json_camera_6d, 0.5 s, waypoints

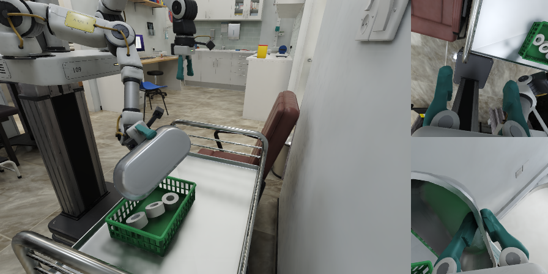R -120 2 460, 56 4 -83, -50 -78 -38, 2. L -70 -219 703, -3 90 44, -33 40 -85, 72. Camera 1129, 3 -90 -44
{"right": {"position": [-0.120, 0.002, 0.460], "rotation": [0.659, -0.626, 0.417, -0.502, -0.779, -0.377], "gripper": 0.002}, "left": {"position": [-0.070, -0.219, 0.703], "rotation": [0.944, 0.168, -0.284, -0.329, 0.405, -0.853], "gripper": 0.072}}

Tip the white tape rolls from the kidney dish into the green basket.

{"right": {"position": [-0.129, -0.034, 0.464], "rotation": [0.587, -0.519, 0.621, -0.671, -0.741, 0.016], "gripper": 0.000}, "left": {"position": [-0.070, -0.219, 0.703], "rotation": [0.944, 0.167, -0.284, -0.329, 0.405, -0.853], "gripper": 0.072}}
